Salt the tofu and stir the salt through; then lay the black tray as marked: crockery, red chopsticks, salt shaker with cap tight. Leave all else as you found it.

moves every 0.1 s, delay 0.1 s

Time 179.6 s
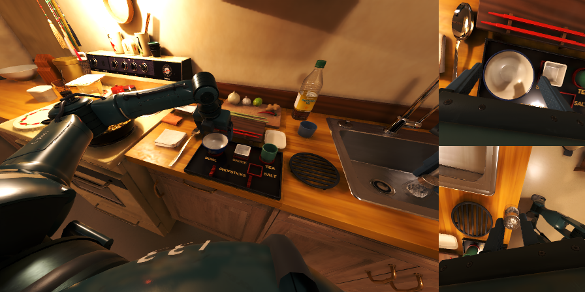C541 R601561294501600500508500400028e626510222 L496587362511594533593502464101e418546328 E520542

L504498505504517507491
L504498505504517507500
L504499505504516507492
L504499506504516507500
L505499507504517507491
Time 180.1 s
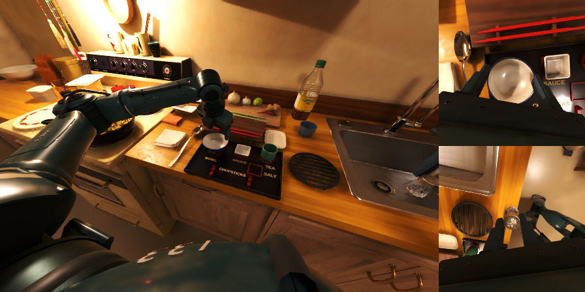C542 R601561294501600500508500400028e626510222 L499585365510592537575518436076e420544329 E520542

L505500506504516506500
L505500506504516506492
L505500507504516507500e505493502
L505500507504516507491
L506499506504516506500
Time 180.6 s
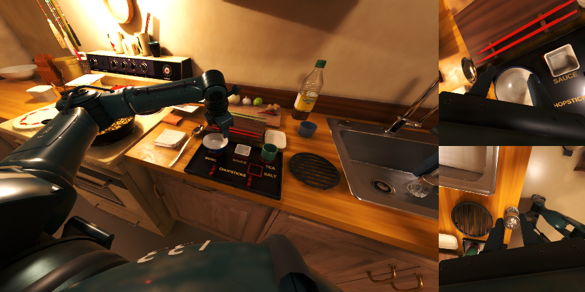C542 R601561294501600500508500400028e626510222 L501585369510591541549531418055e423542330 E520542

L505499506504517507491
L505500506504516507500
L506500506504516506492
L505499506504516506500
L505499506504517507492
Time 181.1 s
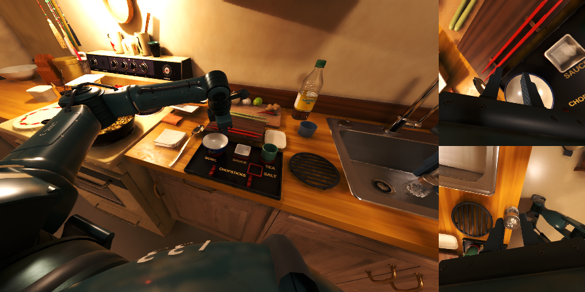C542 R601561294501600500508500400028e626510222 L504585372512589544517542411034e424541330 E520542

L505500506504516507500
L505500506504516507491
L505500506504517506500
L505501506504517506497
L504506505504513506500
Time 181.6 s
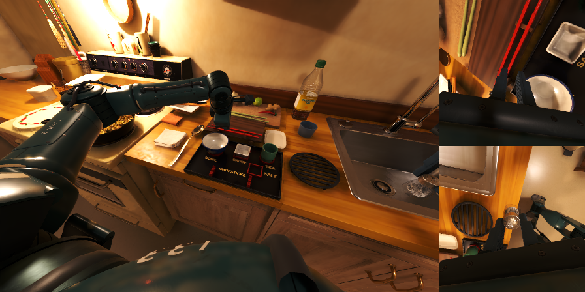C542 R601561294501600500508500400028e626510222 L507585375515587546487548413017e426540331 E520542

L504514504503509504500
L503515502501505502500
hold
hold
hold
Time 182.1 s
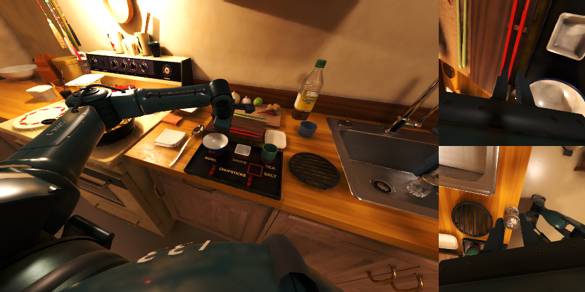C542 R601561294501600500508500400028e626510222 L509590377517587547471550419014e427542331 E520542

L500501501500500500500
L502503502
L504504502500501500500
L504504501
L504504501
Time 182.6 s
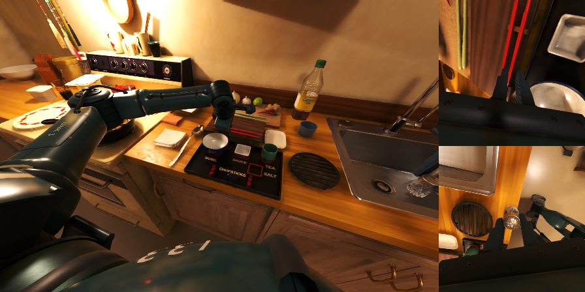C542 R601561294501600500508500400028e626510222 L510591378517586547470550419014e428542331 E520542

L504504501e504498501
L504504501
L504504502
L503505502
L502505503500501500500
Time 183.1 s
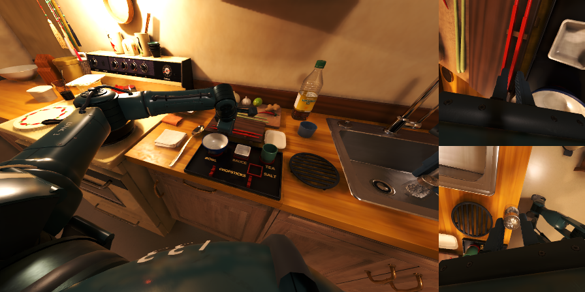C542 R601562294501600500508500400028e626510222 L512593378517587547470550419014e430543332 E520542

L501505503
L500505503
L501505502
L501503502
hold
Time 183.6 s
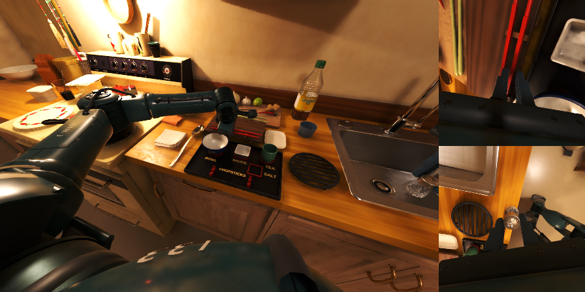C542 R601562294501600500508500400028e626510222 L512596380517587547469550419014e431544332 E520542

hold
L500500500500500500495
hold
L500500500500500500495
hold
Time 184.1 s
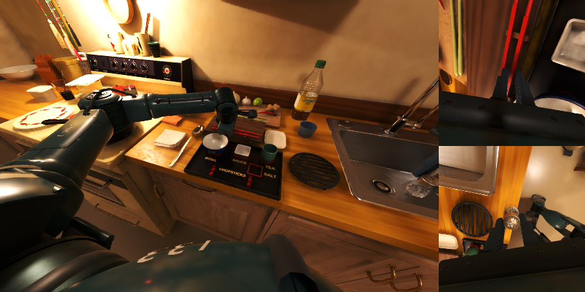C542 R601562294501600500508500400028e626510222 L512596380517587547469550419014e431544332 E520542

hold
L500500500500500500496
hold
hold
L500501500500500500497
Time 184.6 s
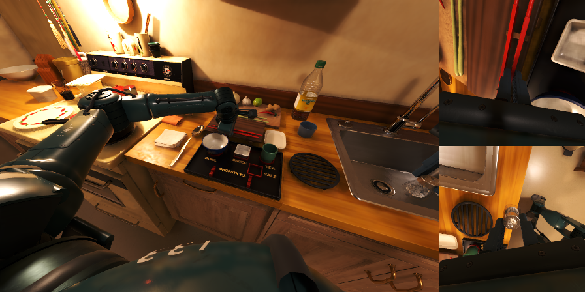C541 R601562294501600500508500400028e626510222 L512596380517586547469550419006e431544332 E520542

hold
hold
L500500500500500500504
hold
hold
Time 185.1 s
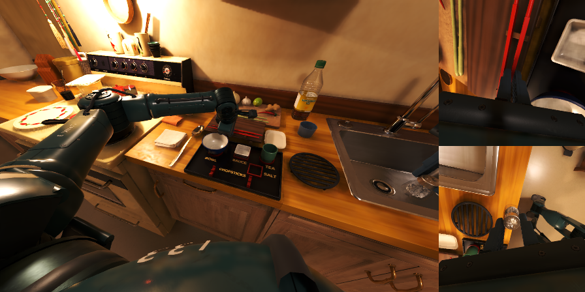C542 R601562294501600500508500400028e626510222 L512596380517586547469550419006e431544332 E520542

L500488499
L500471496
L499469483495500502500
L498483465489500504500
L497494452486500505500
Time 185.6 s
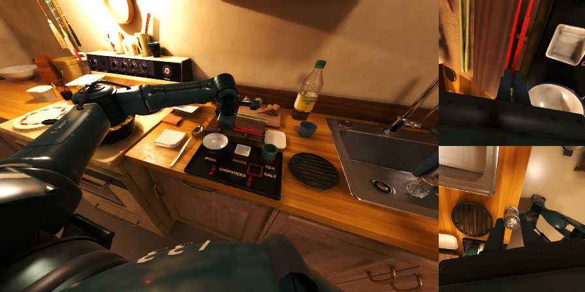C541 R601562294501600500508500400028e626510222 L512586375516589543469546417006e430540332 E520542

Re500500500 L496499447485500506500e501494500
L496501445484500506500e504496501
Re500497500 L496502445484500506500e504497501
L496503445484500506500
L496503446484499506500
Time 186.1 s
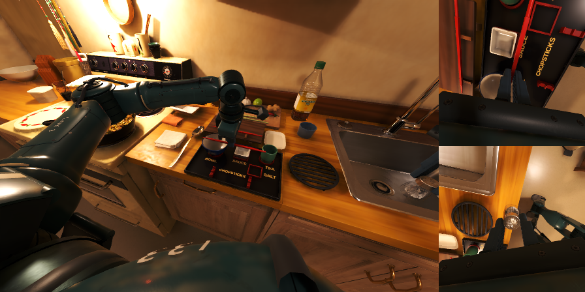C542 R601563294501600500508500400028e626510222 L510587346506598517466518408006e431538332 E520542

L497509456487499505500
L498519468490500503500
L499527483
L500530494498500501500
L500522498
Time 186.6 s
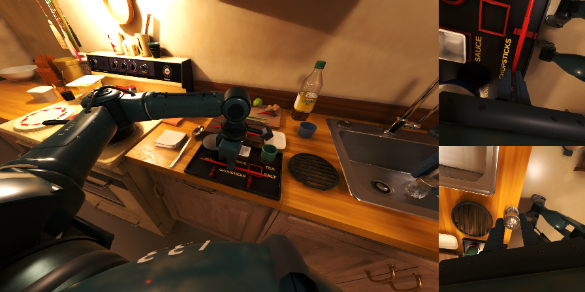C542 R601562294501600500508500400028e626510222 L508595329500600500466500406006e433543332 E520542

hold
L500501500
L500500501
hold
L500502501
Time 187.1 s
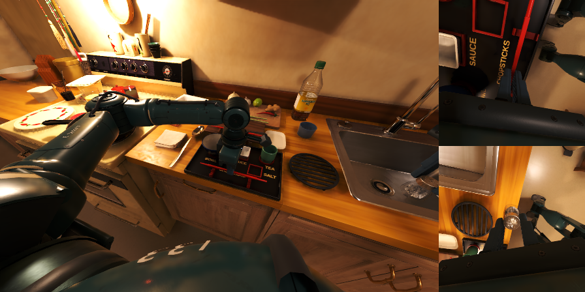C542 R601562294501600500508500400028e626510222 L509599329500600500466500406006e434546332 E520542

L500504502500500499500
L499505502
L499505502
L500506501
L500506500
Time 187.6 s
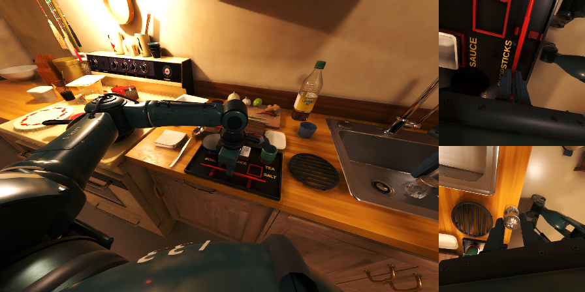C542 R601562294501600500508500400028e626510222 L508601330500600500466500406006e433547332 E520542

L500506499
L500505500
L500500500
hold
hold
